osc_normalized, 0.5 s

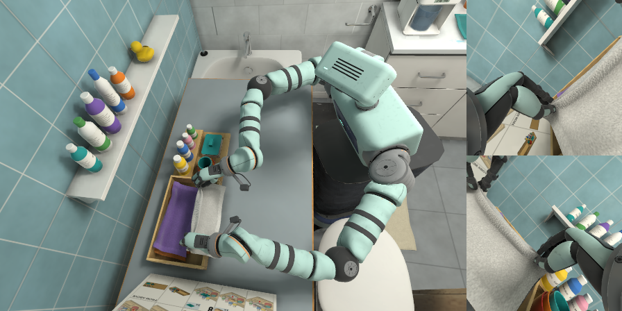R 726 95 920, 51 -4 -86, 86 -5 51, 4, tips 15 32 103, 18 49 105, 4 48 105. L 793 275 921, 49 -15 -86, -82 26 -51, 3, tips 13 -25 104, 18 -40 105, 5 -40 106. Base. Camera 599 461 1693, -1 -50 -86, -97 21 -11

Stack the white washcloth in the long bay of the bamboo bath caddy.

[0.167, -0.059, -0.075, 0.002, -0.052, 0.005, 1.00, 0.000, 0.000, 0.000, 0.000, 0.000, 0.000, 0.000, 0.000, 0.000, 0.167, -0.060, -0.075, -0.017, -0.051, -0.007, 1.00, 0.000, 0.000, 0.000, 0.000, 0.000, 0.000, 0.000, 0.000, 0.000, 0.000, 0.000, 0.000]
